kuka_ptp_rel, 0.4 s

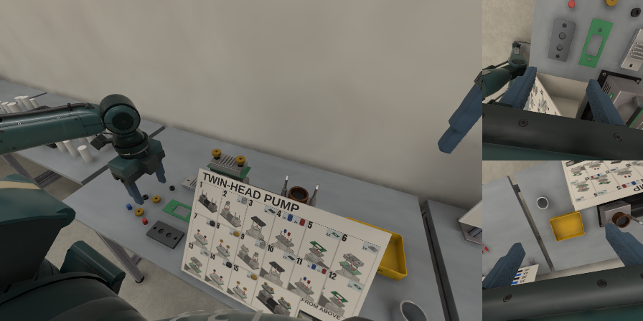R joints 135 35 -104 99 -52 97 -118, 393 -136 477, 0 0 -100, 0 100 0, 110. L joints 89 96 -95 124 87 -86 -58, 309 415 218, 0 0 -100, 100 6 0, 69. Torso joints 456. Base. Head 29 40. Camera 104 41 614, 67 37 -64, 48 -88 0

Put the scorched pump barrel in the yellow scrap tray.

L: PTP_REL {A1 6.28, A2 -12.27, A3 6.06, A4 -1.87, A5 7.22, A6 -9.66, A7 10.75}
L: GRIP(71.7)
